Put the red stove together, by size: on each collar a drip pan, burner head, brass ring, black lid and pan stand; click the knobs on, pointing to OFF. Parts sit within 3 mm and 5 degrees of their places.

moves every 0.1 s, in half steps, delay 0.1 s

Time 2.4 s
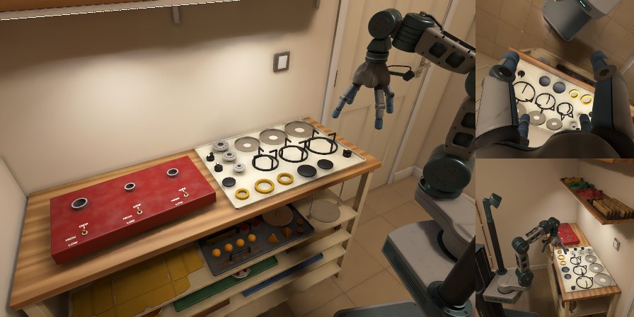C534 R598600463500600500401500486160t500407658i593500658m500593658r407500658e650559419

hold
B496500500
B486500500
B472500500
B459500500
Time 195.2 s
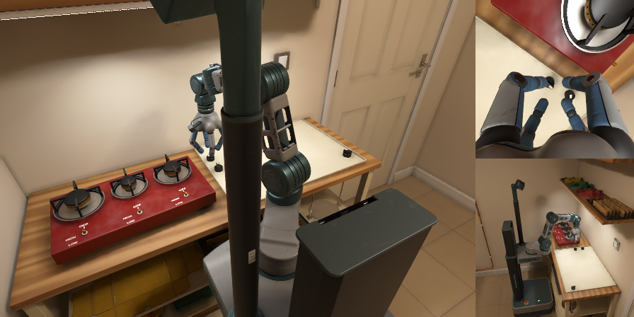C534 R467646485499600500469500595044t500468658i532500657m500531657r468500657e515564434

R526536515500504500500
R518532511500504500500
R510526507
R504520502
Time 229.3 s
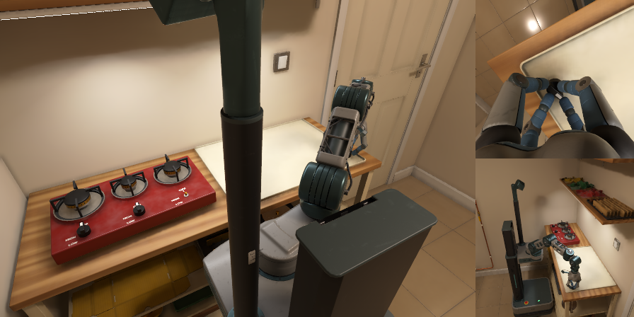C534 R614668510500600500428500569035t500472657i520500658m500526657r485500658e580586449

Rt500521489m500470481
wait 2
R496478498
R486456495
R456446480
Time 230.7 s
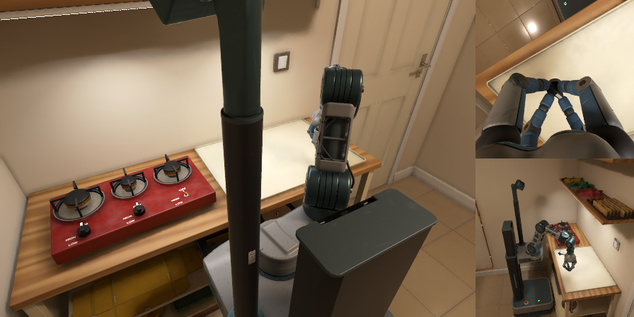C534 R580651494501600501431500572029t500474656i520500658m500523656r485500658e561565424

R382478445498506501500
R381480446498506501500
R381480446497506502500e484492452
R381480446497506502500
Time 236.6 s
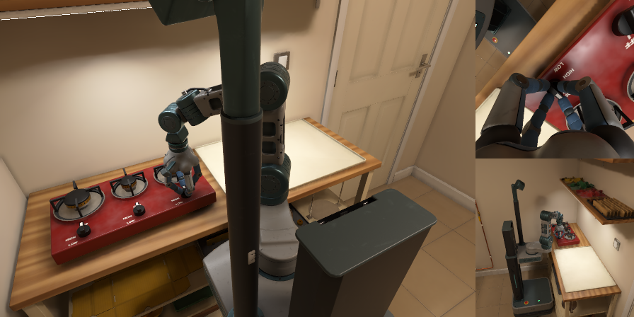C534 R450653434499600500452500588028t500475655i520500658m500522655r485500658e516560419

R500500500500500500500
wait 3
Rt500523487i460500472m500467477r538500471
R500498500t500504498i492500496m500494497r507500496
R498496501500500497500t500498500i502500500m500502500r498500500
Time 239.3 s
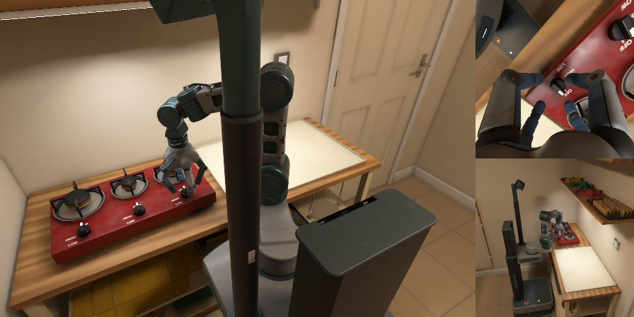C534 R452646431500600500452500588067t500456658i543500658m500542658r457500658e519560418

R535424427
R534430428
R529442439
R525452449
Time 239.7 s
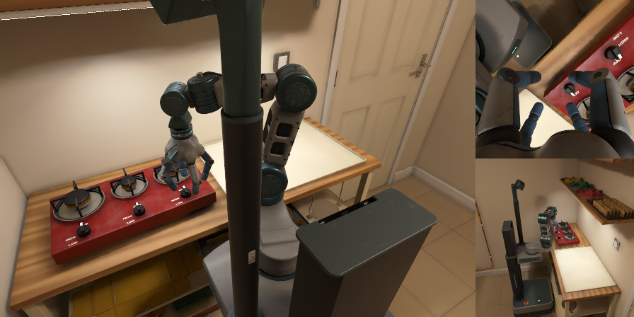C534 R458632418499600501452499588075t500453658i547500658m500547658r453500658e531562418

R520466463
R512478476
R505488486
hold
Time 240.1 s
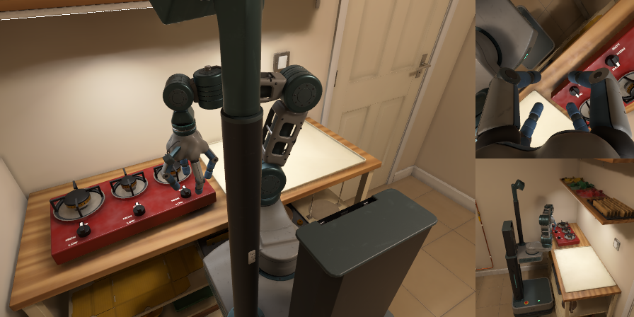C534 R463624410500600500452499588075t500453658i547500658m500547658r453500658e534563421

hold
hold
hold
hold
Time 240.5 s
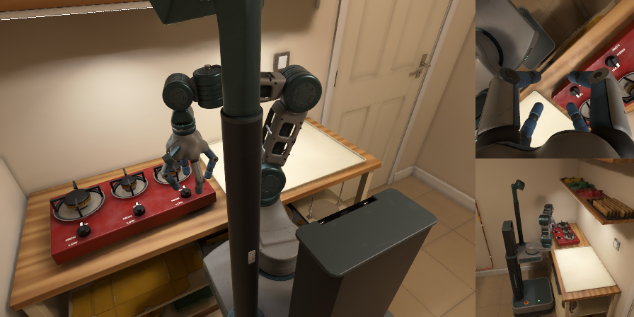C534 R463624410500600500452500588075t500453658i547500658m500547658r453500658e534563421

hold
hold
hold
hold
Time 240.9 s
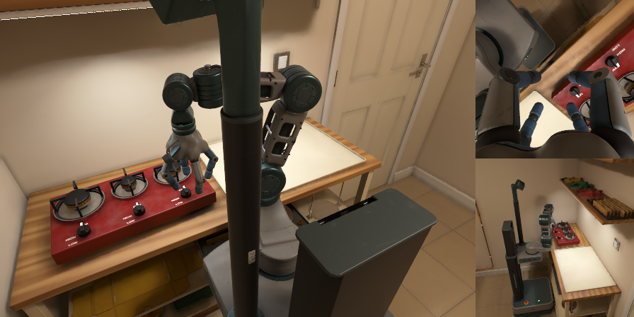C534 R463624410500600500452500588075t500453658i547500658m500547658r453500658e534563421

hold
hold
hold
hold
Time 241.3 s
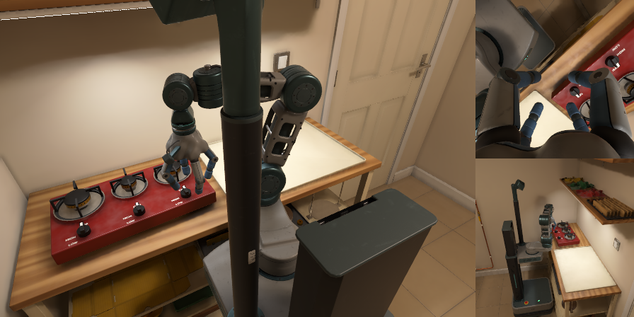C534 R463624410500600500452500588075t500453658i547500658m500547658r453500658e534563421

done
